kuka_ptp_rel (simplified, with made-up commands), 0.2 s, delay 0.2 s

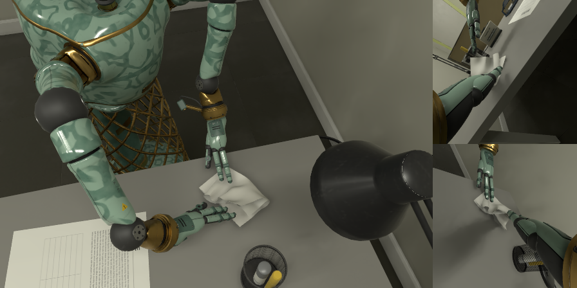R joints 131 25 -15 81 -130 52 51, 450 -272 805, 15 -1 -99, 44 90 6, 25, tips 47 87 63, 23 121 81, 4 129 86. L joints 122 -12 31 116 12 36 -43, 368 -39 732, 17 2 -98, -67 74 -10, 26, tips 47 -87 62, 22 -120 82, 3 -130 84. Torso joints 553. Camera 602 -443 1505, -29 47 -84, 85 53 0

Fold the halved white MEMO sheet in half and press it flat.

R: PTP_REL {A1 2.72, A2 -2.08, A3 2.49, A4 4.96, A5 1.62, A6 -6.11, A7 2.23}
R: SET_middle({middle_x 0.0, middle_y -0.9, middle_z 1.5})
L: PTP_REL {A1 0.25, A2 -0.14, A3 0.09, A4 -0.02, A5 0.24, A6 -0.18, A7 -0.01}
L: GRIP(10.5)
L: SET_index({index_x 0.0, index_y 1.0, index_z 0.0})
L: SET_middle({middle_x 0.0, middle_y 1.0, middle_z 0.9})
SET_torso({t1 -0.8})
